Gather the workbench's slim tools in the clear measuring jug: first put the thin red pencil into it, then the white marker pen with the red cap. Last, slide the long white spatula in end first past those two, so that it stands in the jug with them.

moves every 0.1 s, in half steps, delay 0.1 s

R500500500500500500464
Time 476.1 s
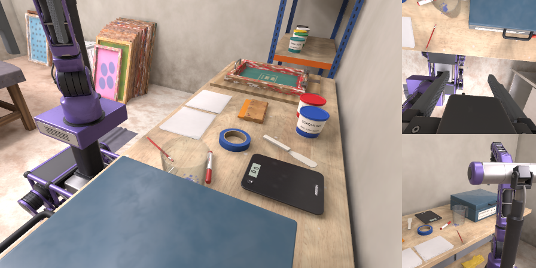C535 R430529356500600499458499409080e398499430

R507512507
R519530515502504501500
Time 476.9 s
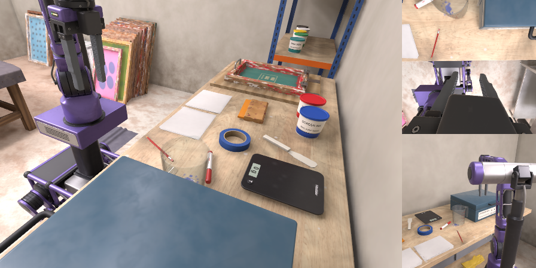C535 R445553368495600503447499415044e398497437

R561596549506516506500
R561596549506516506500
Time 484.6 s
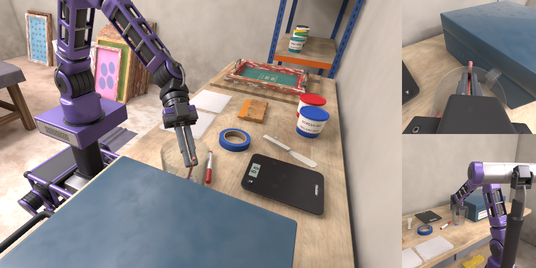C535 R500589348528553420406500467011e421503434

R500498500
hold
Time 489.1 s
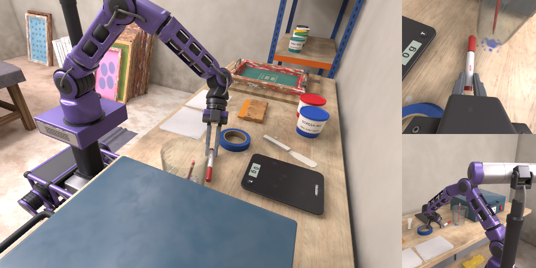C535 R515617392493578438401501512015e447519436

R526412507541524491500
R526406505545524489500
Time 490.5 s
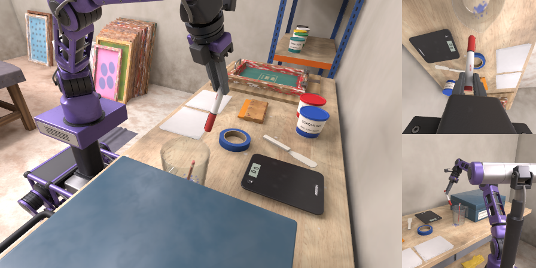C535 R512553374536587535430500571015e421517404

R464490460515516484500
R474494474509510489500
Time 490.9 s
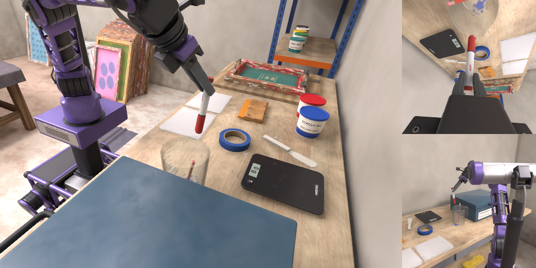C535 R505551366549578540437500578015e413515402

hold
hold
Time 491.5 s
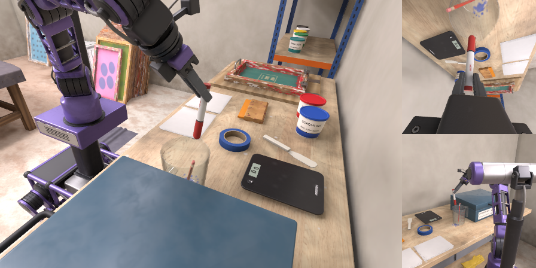C535 R504555366549578540437500577015e411515401

R493580496
R493582496
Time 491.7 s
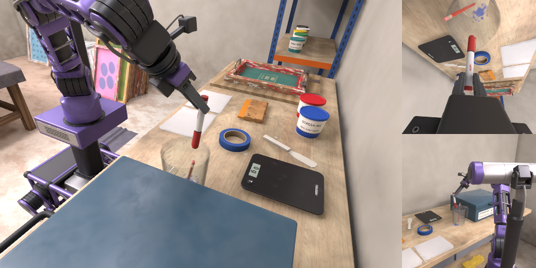C535 R504563365549578540437500577015e410515400

R495580497
R495578497
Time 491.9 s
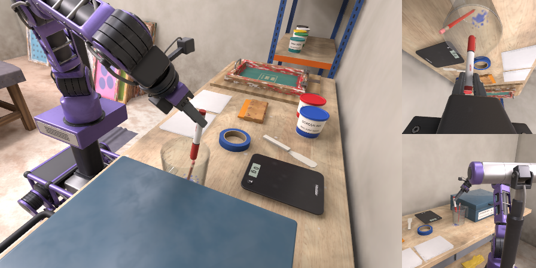C535 R503574365549578540436500577015e409516399

R497570498
R497564498
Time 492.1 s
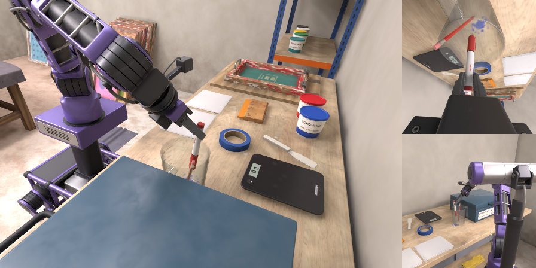C535 R503580364549578540436500577015e409517398

R497554498
R497544498
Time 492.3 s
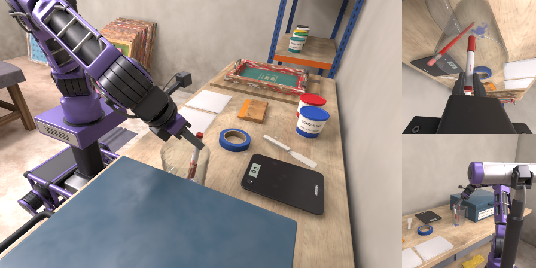C535 R502587364549578540436500577015e409518397

R498532499e495510490
R498524499
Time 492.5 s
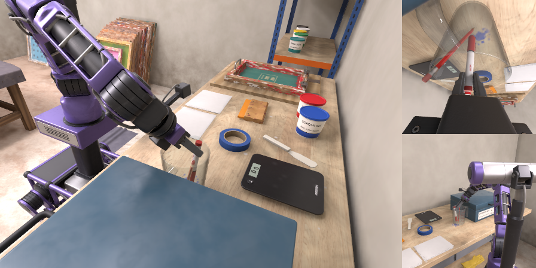C535 R502593364549578540436500577015e409520395

R498512499
hold
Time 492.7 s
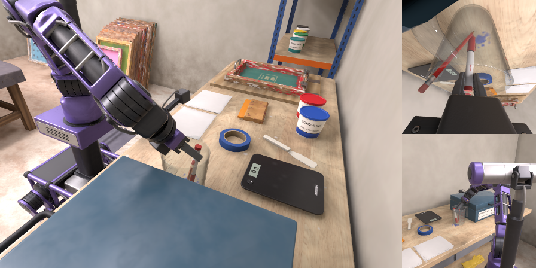C535 R502595364549578540437500577015e409520394

hold
R500502500500500500517
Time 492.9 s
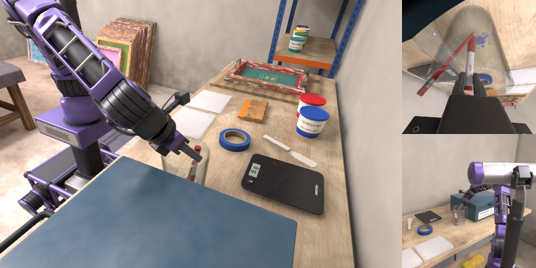C535 R502595364549578540437500577015e409520394

hold
hold
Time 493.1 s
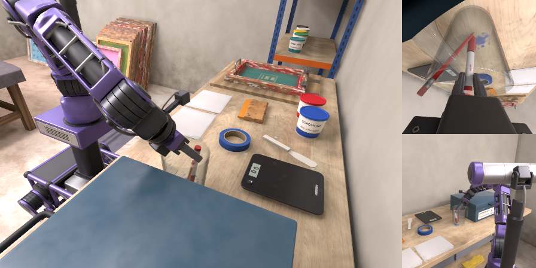C535 R502595364549578540437500577024e409520394

hold
hold
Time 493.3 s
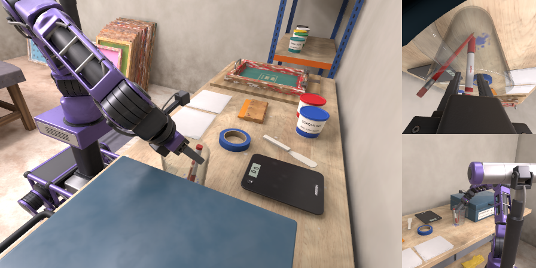C535 R502596364549578540437500577032e409521394

hold
R494482494
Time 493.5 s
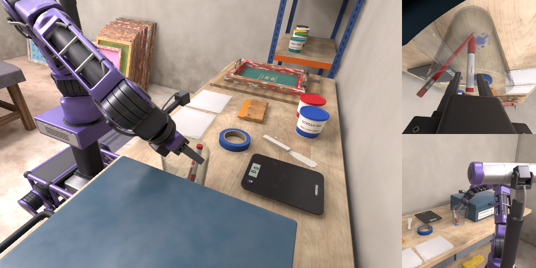C535 R502596364549578540437500577032e409521394

R484464487
R474444478
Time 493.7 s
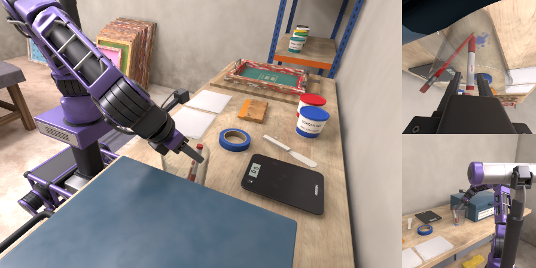C535 R501593363549578540437500577032e409520394

R467430474
R465418473498496503500
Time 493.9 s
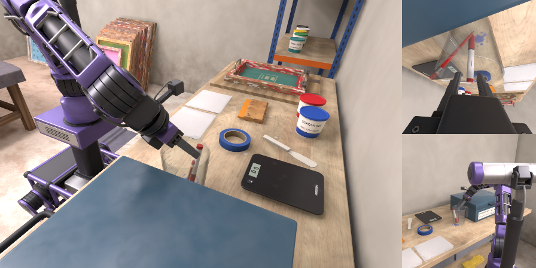C535 R498587360549578540437500577032e407519395

R473420483496490507500
R505442518489478514500
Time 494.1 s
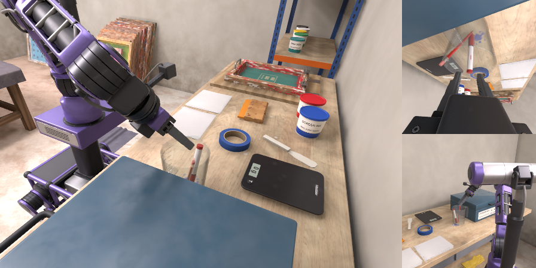C535 R494576357546579540434500575032e407517397

R537464553481464519500
R563492572477458521500
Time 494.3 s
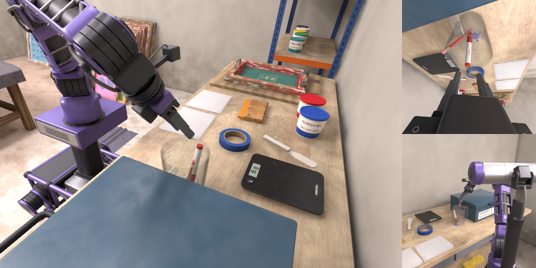C535 R496572361538583540428500569032e409517398

R569514570475458520500
R573526571472456518500
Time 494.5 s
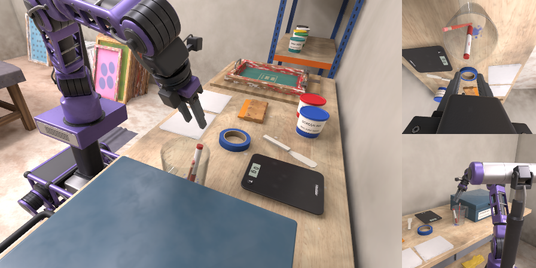C535 R504572370523591536416500554032e421519401

R574530569471456515520
R574534566471458512500e575524531
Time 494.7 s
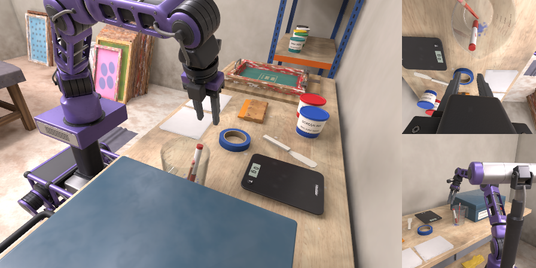C535 R510575376515594530410500543032e426520403

R575536565470458509500e572526537
R576534563470458507500e569526544
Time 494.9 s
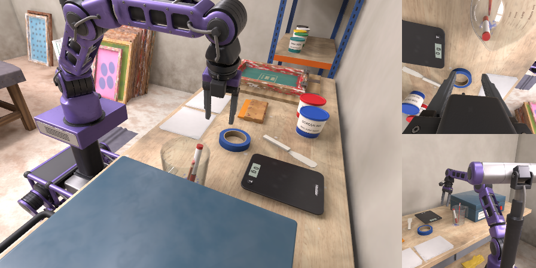C535 R518578383506597522404500529052e434523407

R577536561468458506500e568526549
R578538560467458503500
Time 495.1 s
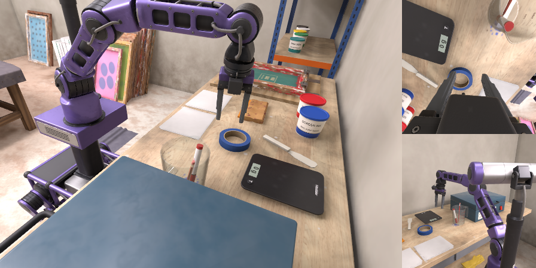C535 R528583391500600508400500509052e445528414

R578540560468458498500
R575540558467458496500
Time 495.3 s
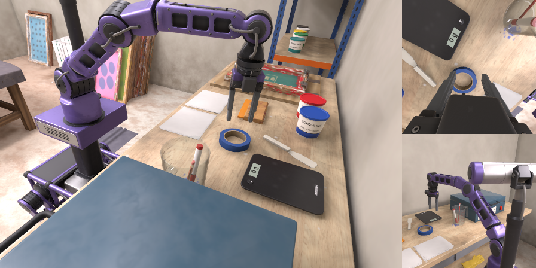C535 R535586396500600499400500497052e449529417

R576538556468458494500
R579540555469458492500
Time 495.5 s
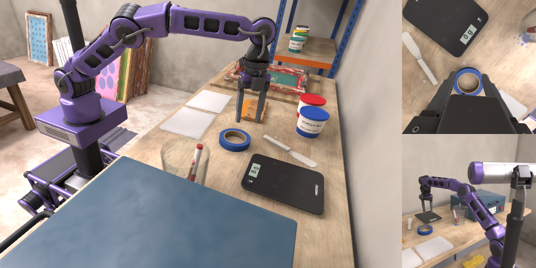C535 R543590403503599487402500482052e454531423

R580540554469458489500
R578540553470458488500
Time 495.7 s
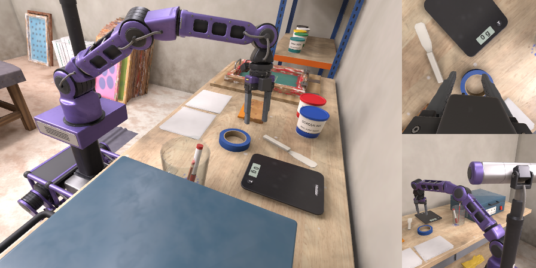C535 R551595409508597477406500466052e458534429

R576538549474460485500
R565534539478466486500
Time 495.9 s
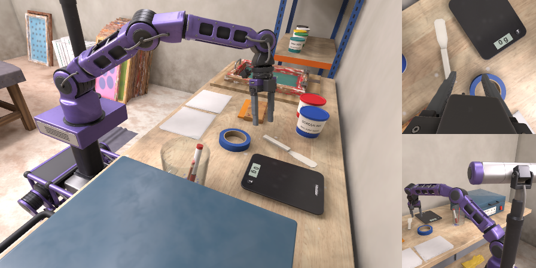C535 R560599414517593469412500452052e461536434

R552526534483472489500
R540520523488480490500
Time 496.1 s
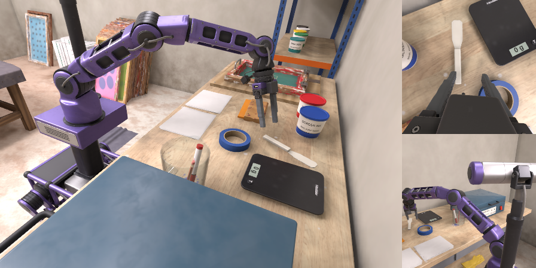C535 R566602419525590464418500442052e463537438

R530516517491484492500
R517510511496490495500
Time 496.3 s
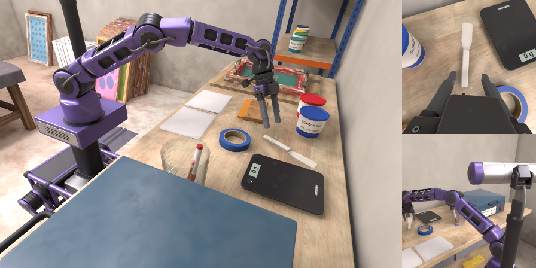C535 R571605421531587462424500436052e464538440

hold
hold
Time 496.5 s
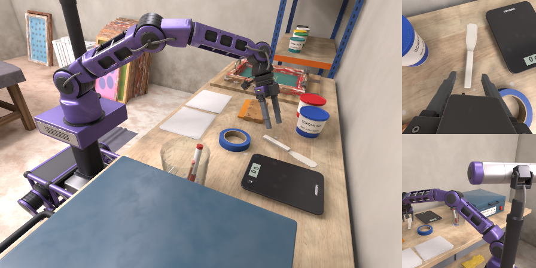C535 R572605422533587462425500434052e464539441

hold
R503520492e504512491
R506540487e510522488
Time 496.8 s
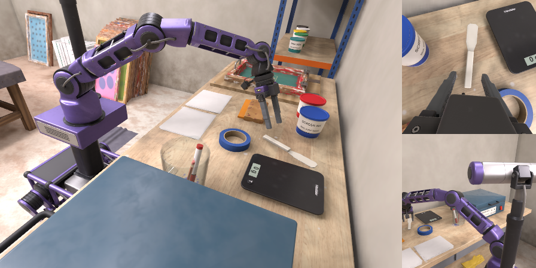C535 R572605422533587462425500434052e465539440

R510556485e514528490
R510556488
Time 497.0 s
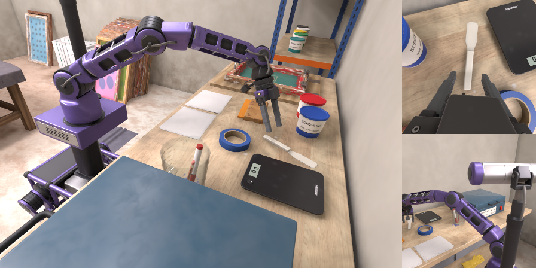C535 R572609421533587463425500434052e465541439

R506552490
R503536495
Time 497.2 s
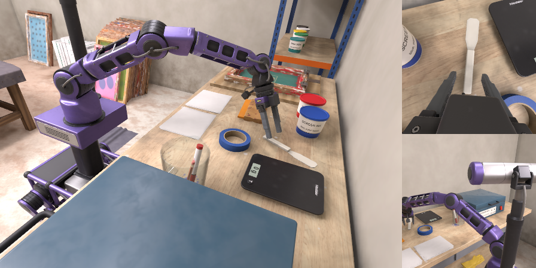C535 R574615419533587463425500434052e467544439

R501516498
R501506498
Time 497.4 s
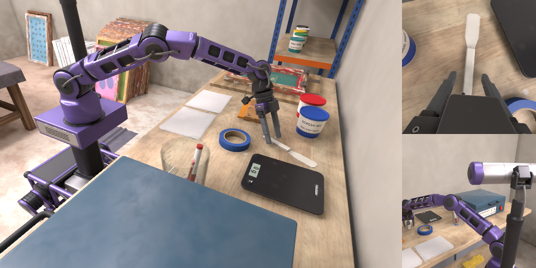C535 R574620419533587462424500434052e468546438

hold
R500500500500500500460
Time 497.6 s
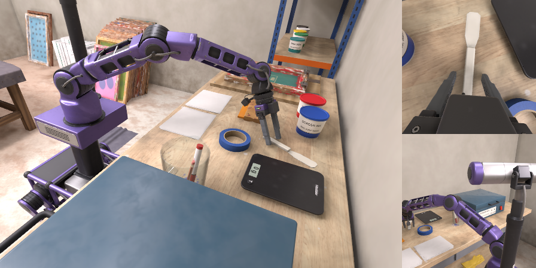C535 R574620418533587462425500434052e468546438

R500500500500500500460
R500500500500500500460
